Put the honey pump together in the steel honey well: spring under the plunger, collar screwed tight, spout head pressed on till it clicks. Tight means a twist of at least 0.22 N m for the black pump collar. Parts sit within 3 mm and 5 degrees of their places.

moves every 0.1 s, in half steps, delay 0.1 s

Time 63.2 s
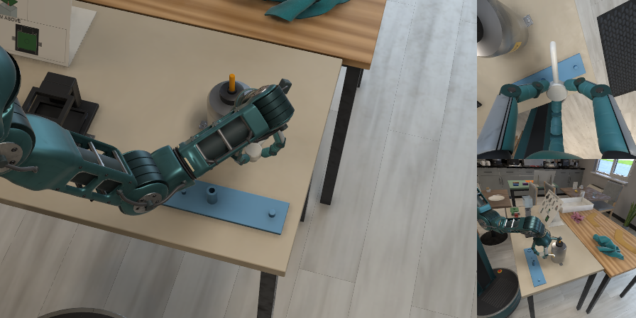C557 R511832475500600500531500405029t500478651i520512651m480512651e461788426

R479452562502538501500
R478460563500538500500
R477466565500536500500
R477474565500536500500
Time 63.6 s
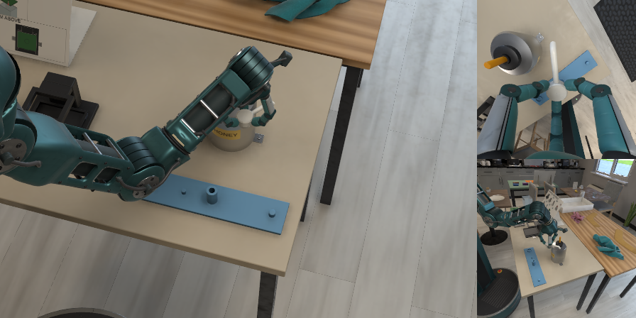C557 R506822489500600500503500400029t500478651i520512651m480512651e458787432

R477478565501538498500
R476484567501536498500
R475490566500534500500
R480494556500528500500
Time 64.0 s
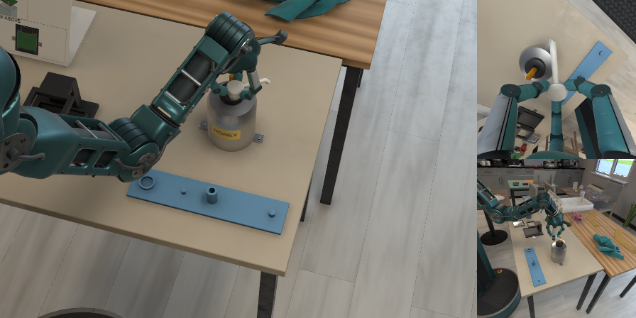C557 R501818503500600500475500403029t500478651i520512651m480512651e456785440

R486498541501518498500
R493500521503508499500
hold
R500500500500500500500
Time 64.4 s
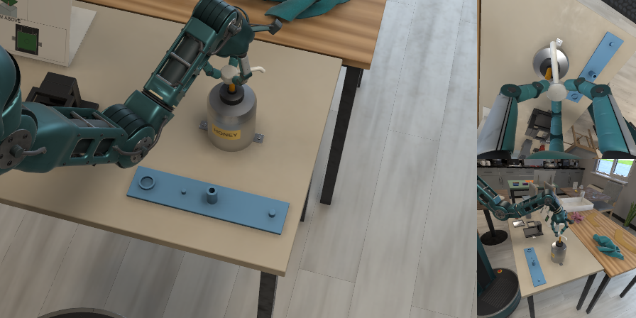C557 R499817511500600500464500407029t500478651i520512651m480512651e454783446

hold
hold
R505500512
R510502524
